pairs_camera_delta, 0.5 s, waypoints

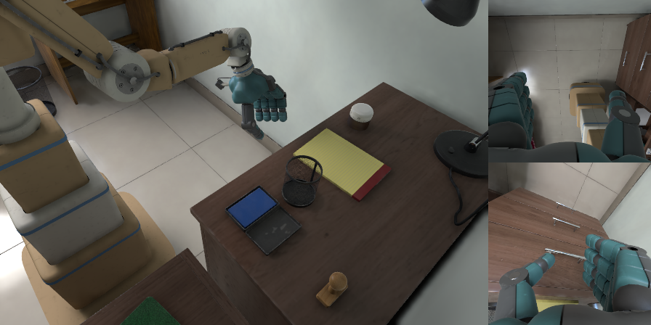R 63 -122 1017, 34 72 61, 46 -69 56, 59, tips 0 -44 180, 43 41 184, 14 41 184, -14 41 184, -43 41 184. L -245 -646 1114, -2 66 75, 65 58 -49, 156, tips 0 97 180, 43 -93 183, 14 -93 183, -14 -93 183, -43 -93 183. Camera 863, 2 -66 -75

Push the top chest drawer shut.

done
